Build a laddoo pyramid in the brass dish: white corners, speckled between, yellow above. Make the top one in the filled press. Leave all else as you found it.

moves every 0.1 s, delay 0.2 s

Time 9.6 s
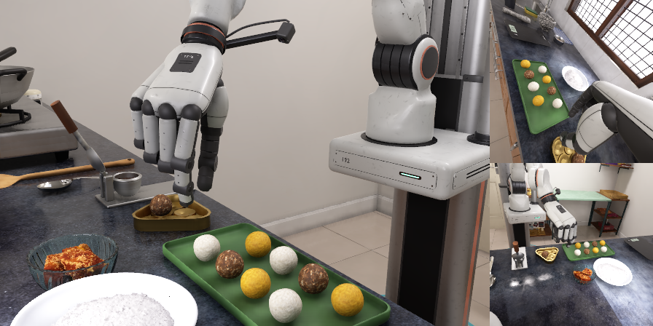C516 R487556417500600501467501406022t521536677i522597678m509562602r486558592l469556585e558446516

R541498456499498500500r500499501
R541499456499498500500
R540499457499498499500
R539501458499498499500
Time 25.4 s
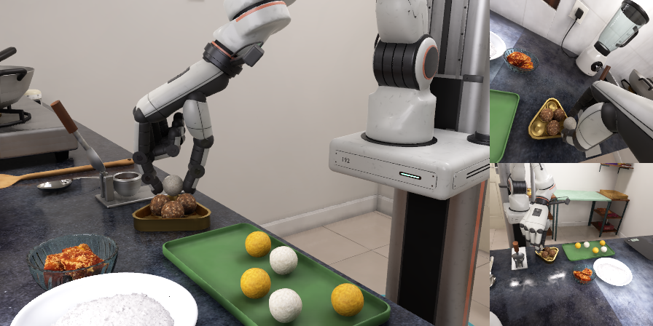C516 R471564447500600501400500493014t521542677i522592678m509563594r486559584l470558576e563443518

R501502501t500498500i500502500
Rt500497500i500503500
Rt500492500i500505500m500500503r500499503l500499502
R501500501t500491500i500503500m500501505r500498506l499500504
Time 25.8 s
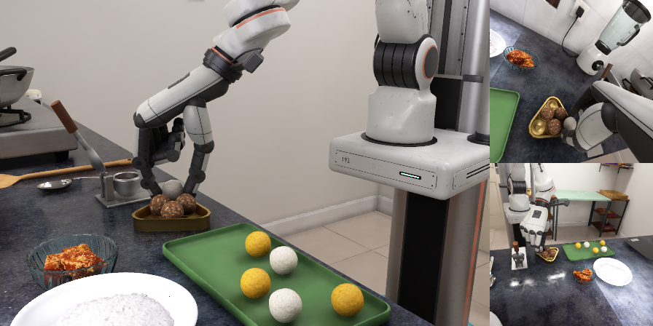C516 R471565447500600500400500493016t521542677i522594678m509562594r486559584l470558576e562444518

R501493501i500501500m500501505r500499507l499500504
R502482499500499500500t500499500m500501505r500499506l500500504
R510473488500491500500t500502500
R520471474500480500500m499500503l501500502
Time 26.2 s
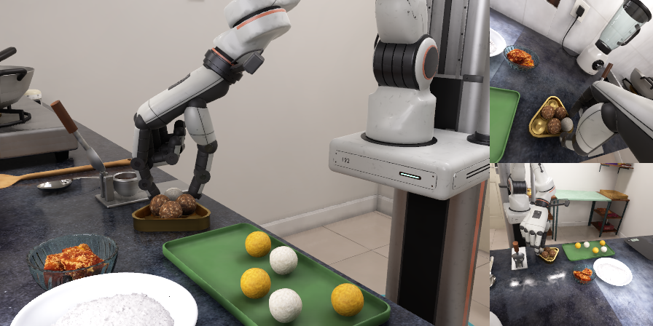C516 R471564447500600500400500493026t521533677i522598678m509563599r486557591l468558580e564443519

R529480461500474500500m499500502r499500501l501499502
R535493454500472500500m500500502
R538500450500470500500m500499502
R537501450499470500500l500499501
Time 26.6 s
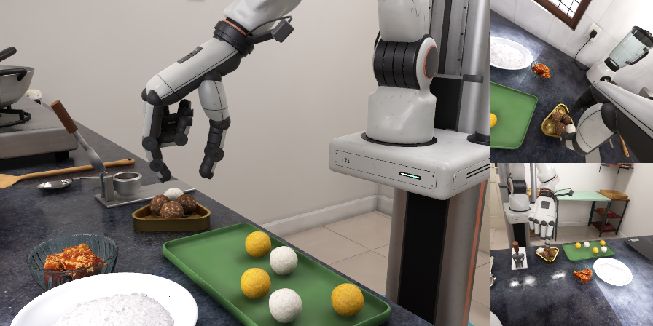C516 R481554434500600501407500464024t521535677i522598678m509563603r486557593l469557583e568441520

R536500452498472499500m500499502
R535500455498473499500
R534501455499474499500
R533502456499474499500
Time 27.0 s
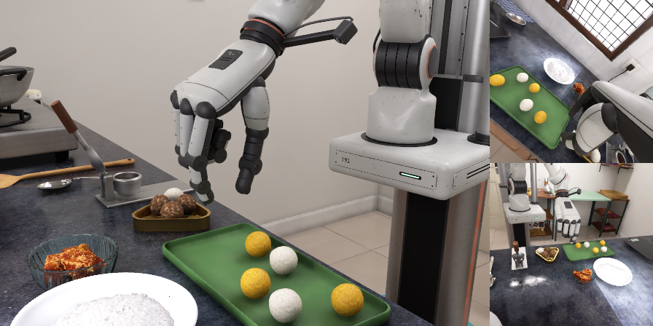C516 R497555413499600502430501429023t521535677i522598678m509562605r486557594l469556584e568443515

R527505464498478499500
R519507475498484499500
R510506488498492498500
R504502496498497498500
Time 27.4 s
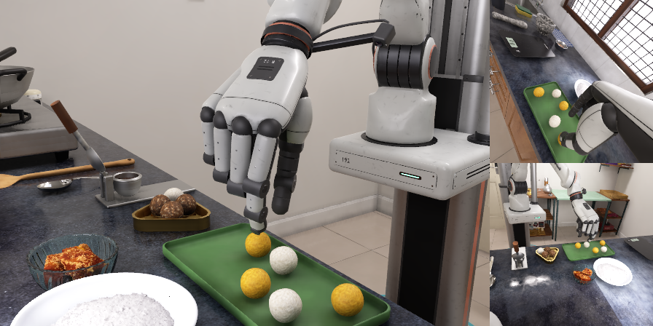C516 R509557396498600502459501409023t521535677i522598678m509562605r486557594l469556584e566447507

hold
hold
R500501502
R500505501
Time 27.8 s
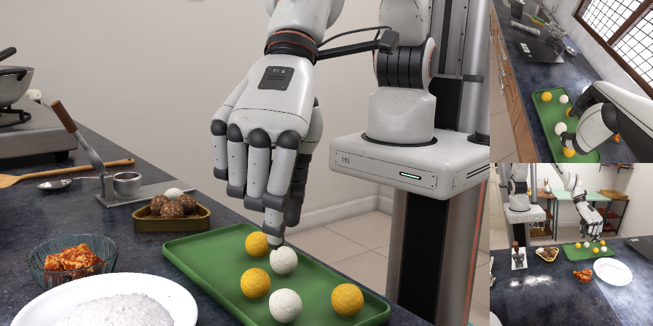C516 R511558394500600501464501407023t521535677i522598678m509562605r486557594l469556584e565448506

R501511501499500500500
R501517501
R501519501t500503500i499497500
R500517501t500505500i499495500
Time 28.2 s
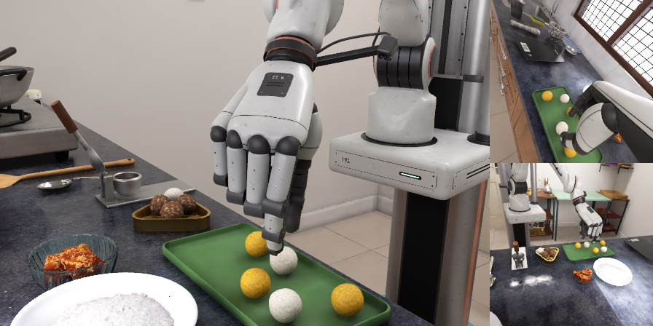C516 R511561393500600500464500407023t521535677i522598678m509562605r486557594l469556584e564449505

R500511501t500505500i500495500
R500504502t500505500i500494500
Rt500504500i500494500
Rt500500499i500498500
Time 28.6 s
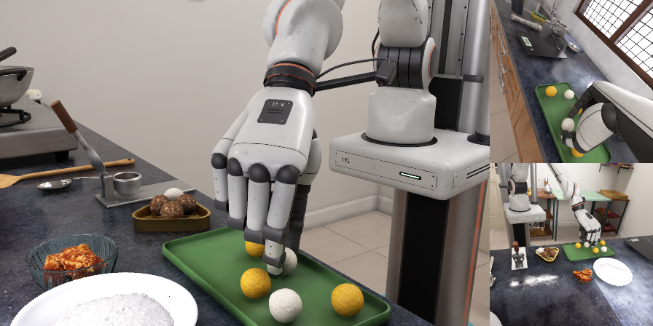C516 R511568393500600500464500407016t521540677i522594678m509562605r486557594l469556584e563450503

R500499501t500503499i500496499m500500499r500501499l501500499
R500498501t500505498i501495498m500500495r500500496l501501496
R500490501t500507499i500494498
R499481503m500500495r500500496l501501496
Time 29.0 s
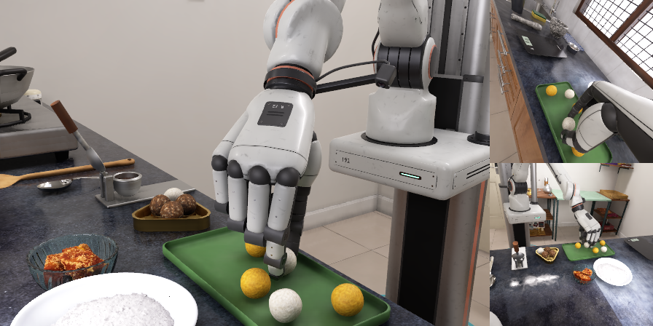C516 R511568394500600500464500407015t521540676i521591678m509562605r486557593l470556584e563450503

R492471512499501500500m500500495r500500496l501501497
R483467524500502500500t501506499r500501496l500501497
R472477536500503500500i501495499m500500496r500501496l500501497
R465492545
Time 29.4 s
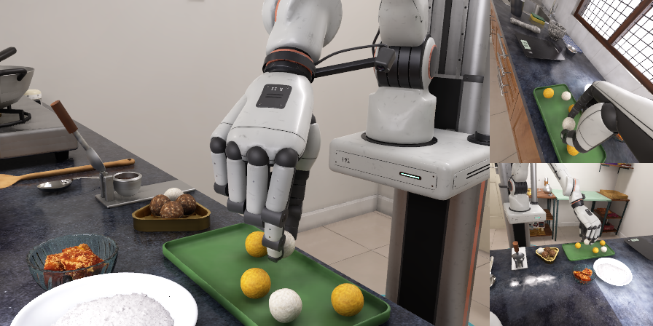C516 R509559396500600499463499407014t521541677i521591678m509562598r486557588l470557579e565446509

R463502550501503499500m500501498r500502498
R463502550501503500500
R465504547501503500500
R467506544
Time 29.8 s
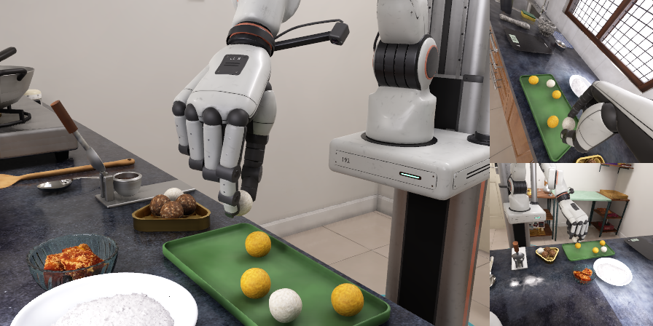C516 R494556415500600499459499409015t522541677i522591678m509563595r486558584l469558576e563443518

R476508533501502500500
R486507520
R495505509
R499502503
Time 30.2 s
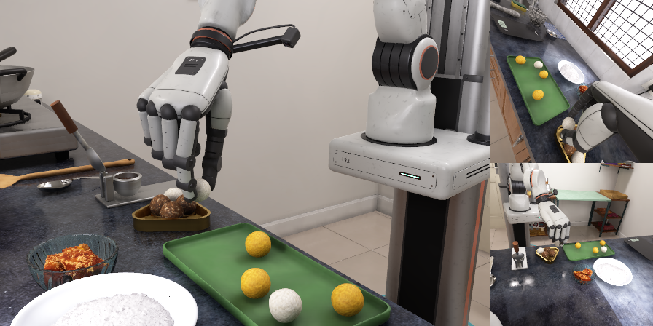C516 R482559431500600499456499410015t522541677i522591678m509563594r486559584l469558576e560443522

hold
hold
R501507501
R501515501t500504499i500496499
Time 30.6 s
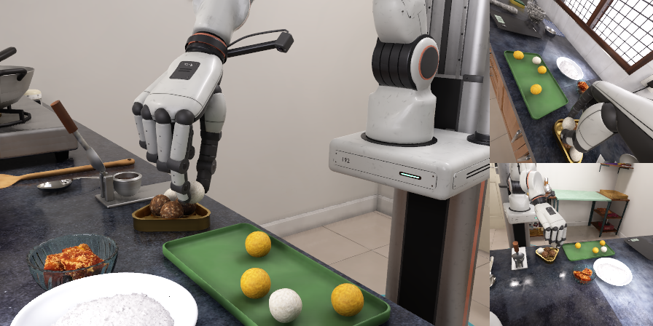C516 R481560432500600500456500410015t522541677i522591678m509563594r486559584l469558576e559443522

R501516502t500501500i500499500
R500509501t500499500i500501500
Rt500499500i500501500
Rt500498500i500502500
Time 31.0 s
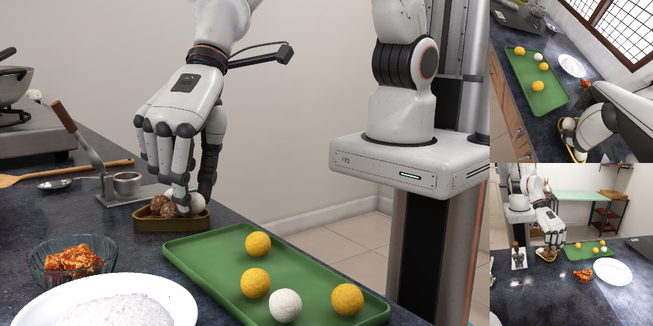C516 R481565432500600500456500410016t521540677i522592678m509563594r486559584l469558576e557445520

R501502501t500497500i500502500
Rt500495500i500504500
Rt500494500
R501496501t500493501
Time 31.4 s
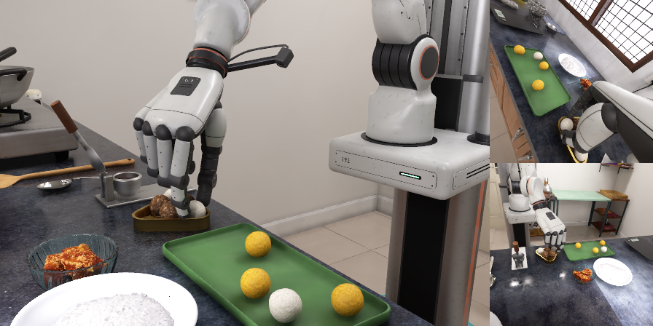C516 R481565432500600500456500410018t522540676i522594678m509563594r486559584l469558576e557445520

R501486501t500493501
R505476491t500498501m500500502r500499502l500499502
R513471474500498501500t500502500m500498505r500499503l501498504
R520477457500496500500m499499507l501498505
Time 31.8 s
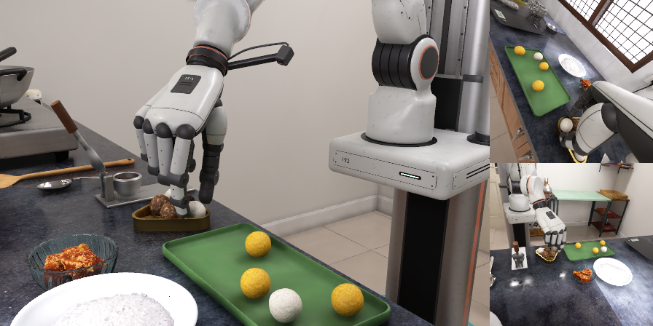C516 R481562432500600500456500410026t521533677i522597678m509563594r486559584l469558576e559444521

R524489447500495500500m499500507r500500503l501499506
R527498443500495500500r500500503l501499503
R528500441499496500500m500500503r500500503l500500503
R527499442499496500500m500500503r500500503
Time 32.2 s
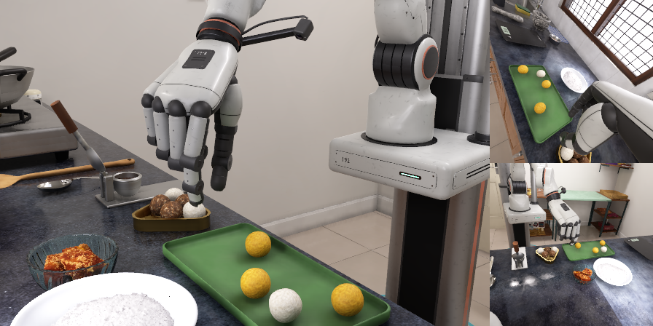C516 R490555413500600501461501408024t522535677i522598678m509562602r486558588l470556582e560446513

R527499442499496500500r500500503
R527500442498496500500
R527502444498496500500r500499502
R522504453498496500500
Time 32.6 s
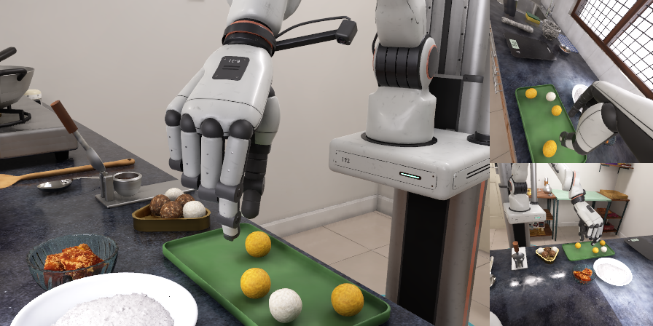C516 R501555387500600502467501406023t522535677i522598678m509562605r486558592l469556584e560454499

R515507468498497500500
R508506484
hold
R500499500
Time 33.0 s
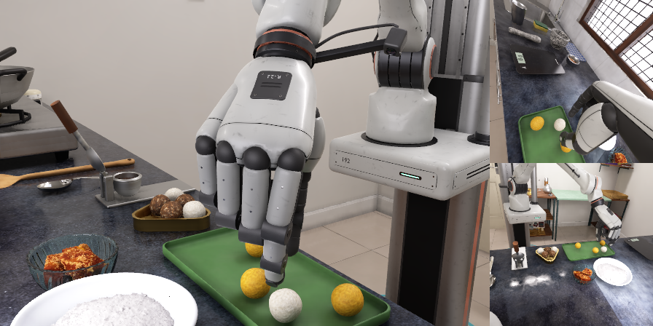C516 R510558369500600501471501404023t522535677i522598678m509562605r486557594l470556584e559462489

hold
hold
R500504501
R499510501
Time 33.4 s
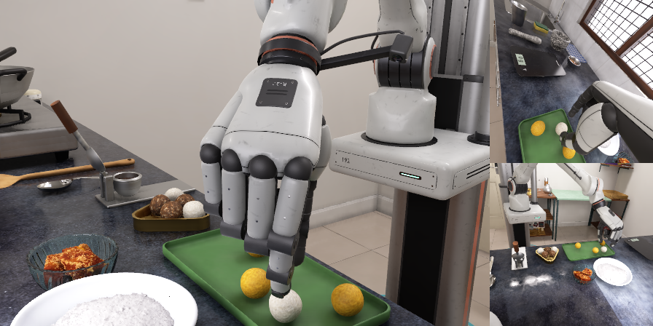C516 R510558368500600500471500404023t522535677i522598678m509562605r486557594l470556584e559462489

R499517501
R499519501t500504500i500496500
R500517502t500506500i500494500
R500510502i500494500
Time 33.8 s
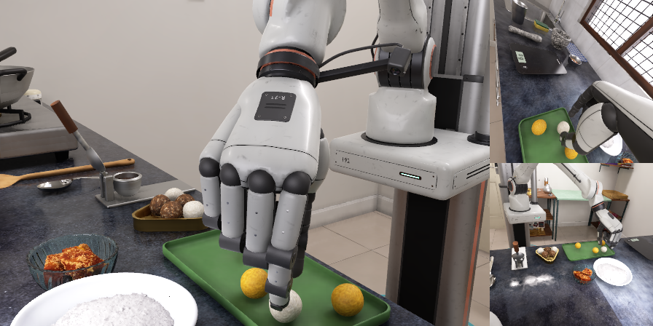C516 R510564368500600500471500404023t522535677i522597678m509562605r486557594l470556584e558464488

R500503501t500505500i500494500
R500500501t500501500i500493500
Rt500503499i500496499m500500499
Rt500506498i500495498m500500496r500501496l501500497
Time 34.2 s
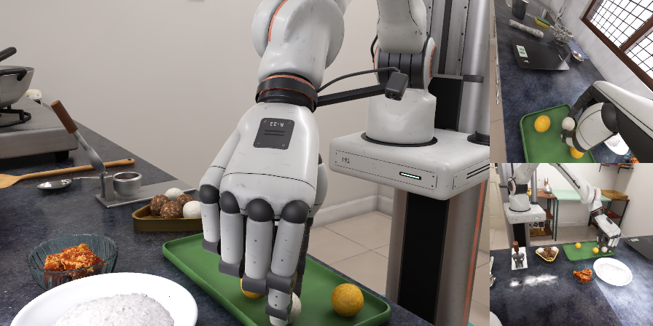C516 R510568368500600500471500404015t522540677i522592679m509562605r486557594l470556584e558465487

R500498501m500499495r500500496
R500490501t500509498i500493498m500500495r500500496l501501496
R498480503500498500500t500507499m500500495r499500496l501501496
R491469514500493500500
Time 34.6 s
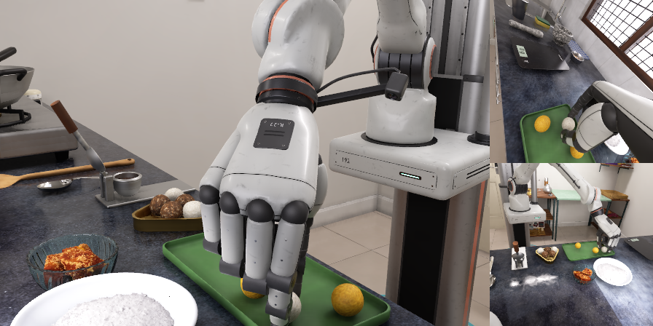C516 R510568368500600500471500404014t522541677i522591678m509562601r486557590l470556582e558464487

R482466527500487500500i501493499m500500496r500501496l500501497
R472478539500483500500
R467492545500482499500m500501497r500502498l500501498
R463500551500481499500
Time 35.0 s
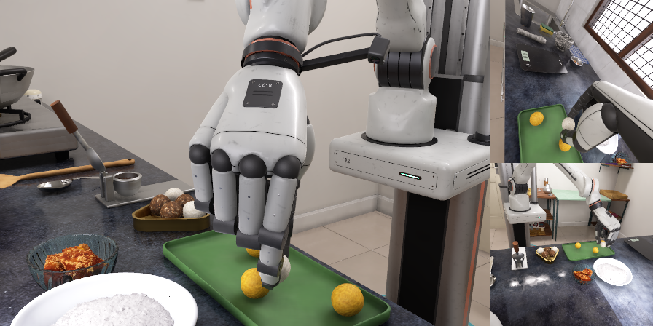C516 R504556375499600500484499401014t521541677i521590679m509562596r486558586l470557577e555459495

R463501551500481499500
R462501552501481499500
R463501552501481499500
R462502554501481499500
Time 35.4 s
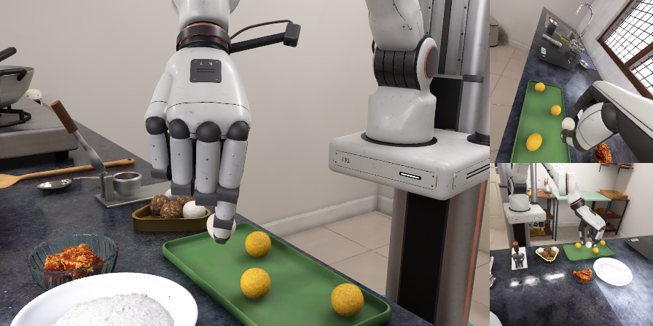C516 R489555396499600499513499401015t521541677i522590679m509563594r486559584l469558576e546460502

R463501553502481499500
R464503551502481499500
R466505548501482499500
R474508537501487499500
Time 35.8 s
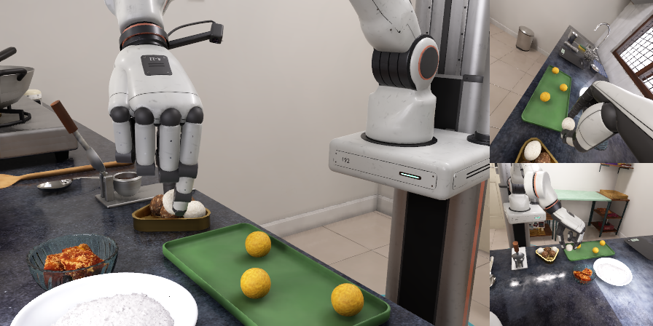C516 R473556417499600499540499408015t521541677i522590679m509563594r486559584l469558576e534466507

R484509524502491499500
R493506512502495500500
hold
hold
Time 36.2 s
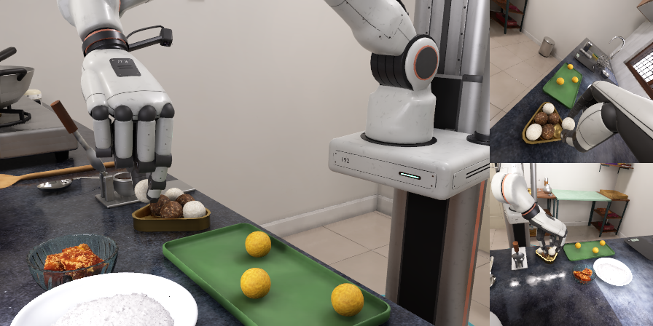C516 R464559431500600499556499417015t521541677i522590679m509563594r486559584l469558576e527472509

R501500501
hold
hold
R502507499501500500500
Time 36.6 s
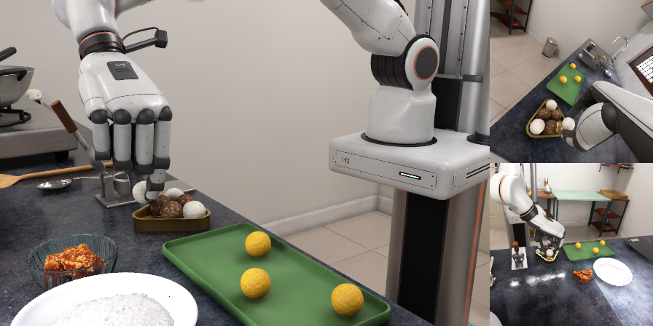C516 R463559431500600500556500417015t521541677i522590679m509563594r486559584l469558576e526472509

R503515499t500506499i501495499r500500499
R503516499t500502500i500498500r500500499
R502510500t500499500i500501500r500500501
R501504501t500498500i500501500r500500501
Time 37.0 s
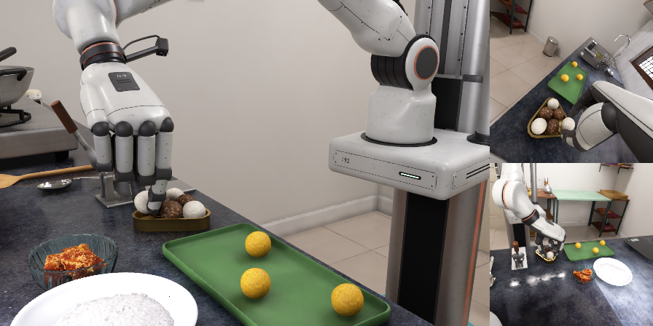C516 R464564431500600501556500417015t521540677i522591679m509563594r486559584l469558576e526474508

R501501501t500498500i500502500
Rt500498500i499503500
Rt500495500i499508500m500500502r500500501l500499501
Ri499509499m500498505r500498504l500499502
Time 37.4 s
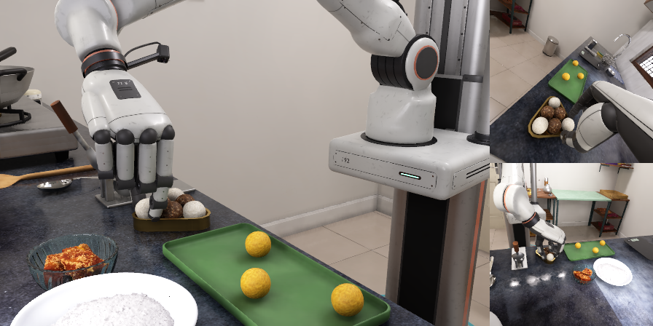C516 R464566431500600500556500417018t521538677i522591679m509563594r486559585l470558576e526474507

R500495501m500498506r500497505l499500504
R501486501t500499499i500501499m500498506r500498505l500500504
R508477496500502500500t500501499i500498500m500499504l500500504
R520470488500506500500m500500503r500500503
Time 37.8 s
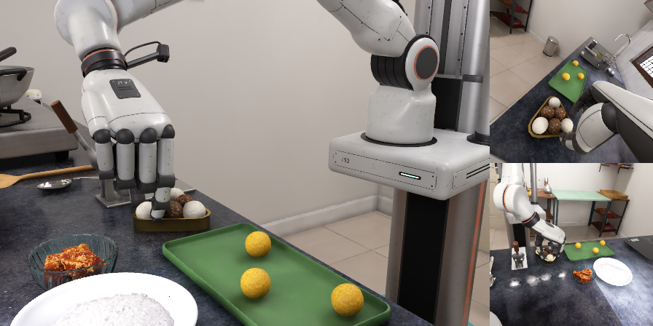C516 R464563431500600501556500417025t521534677i521600678m509561600r486556590l469557580e526473508

R534476479500509500500t500502500m500501503r500501502l501500502
R543489472499511500500r499501502l501499502
R548498469499511500500i500499500m499501502
R549500469500511500500r500500501
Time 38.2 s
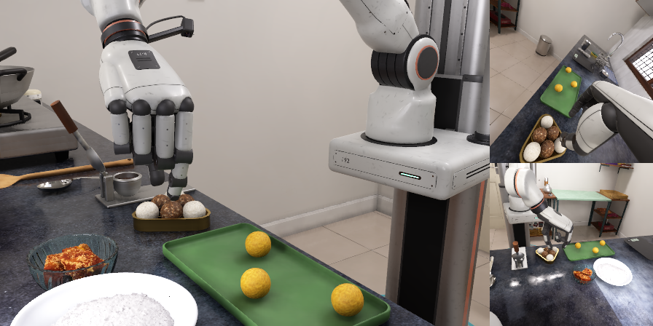C516 R477555422501600500545500411023t521535676i521598678m509561604r486557593l470557583e537462508

R549501469500511500500l500499501
R547503471499511500500
R537505477499509501500
R523507486499506501500
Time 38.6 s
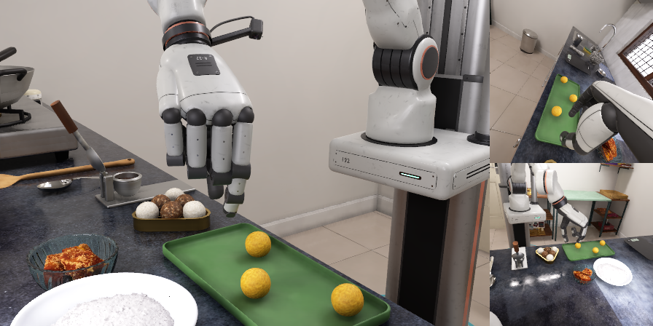C516 R498556409501600501530501405023t521536677i521598678m509561605r486557594l469556584e550454507

R512505493499503500500
hold
hold
R500500502499500500500
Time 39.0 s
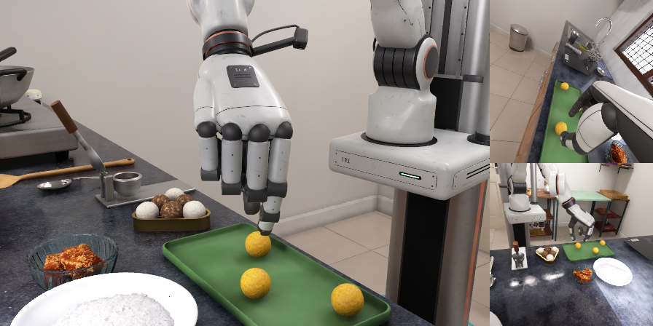C516 R504558405500600501524501403023t521536677i521598678m509561605r486557594l469555585e554452506

R500500501
hold
hold
R500505502
R500511502
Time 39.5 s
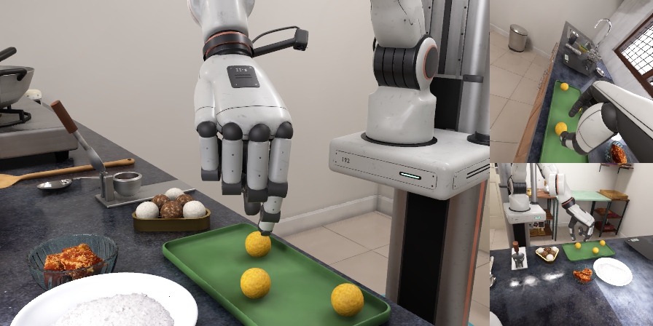C516 R504558405500600500524500403023t521536677i521598678m509561605r486557594l469555585e554452506

R499517502
R499518501499500500500t500502500i500497500
R500516501t500504500i500495500
R500510501t500504500i500494500
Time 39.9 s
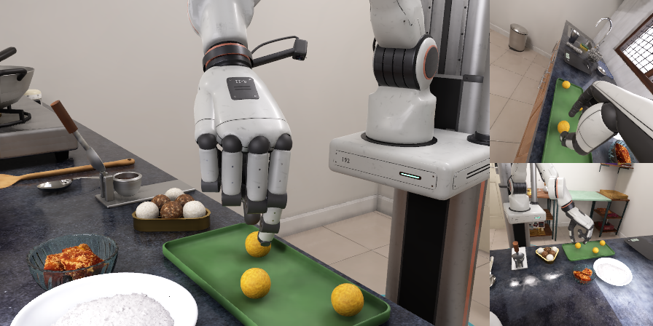C516 R504564405500600500524500403023t521536677i521598678m509561605r486557594l469555585e552454505

R500504501t500504500i500494500
Rt500504500i500494500
Rt500504500i500497500
Rt500502499i500496498r500501499l501500499
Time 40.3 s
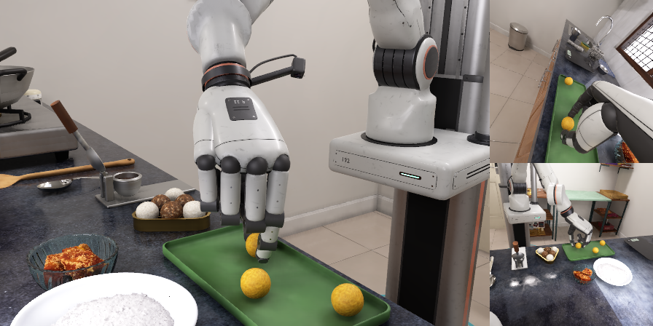C516 R504568405500600500524500403016t521540677i522593679m509561605r486557594l469555585e551455504

R501498502t500503499i500495498m500500496r500501496l501501497
R501489502t500505499i500493499r500500496l501501496
R498478503500502500500m500500495r500500496
R488467513500511500500t501507499m500500495r499500496l500500497
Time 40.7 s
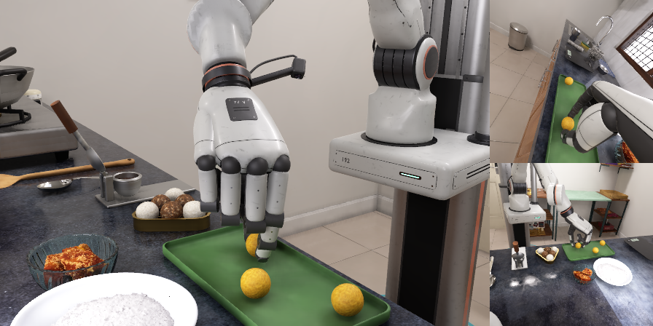C516 R504568405500600500524500403015t521540677i522590678m509562603r486557591l470556583e552454505

R478463525500521500500r499501496l500500497
R467470538500526500500t501506499m500500496l500501497
R461484545500528500500m500501497r500501497l500501497
R457493548500528500500
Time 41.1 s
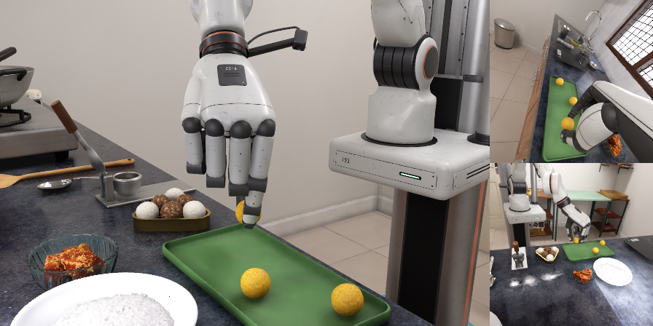C516 R497554412500600499503499400014t521541677i521590679m509562598r486557586l470557578e557447515

R460496544500526500500m500500498r500502498
R470501534501520501500
R482505522502513501500
R492504510502506501500
